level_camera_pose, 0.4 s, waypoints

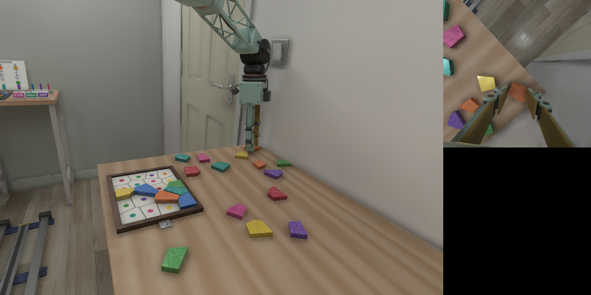R 146 325 896, 8 100 -4, 38 0 92, 52. Camera 356, 3 37 93, 100 -7 0
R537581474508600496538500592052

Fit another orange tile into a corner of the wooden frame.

R534572472508600496550500587049
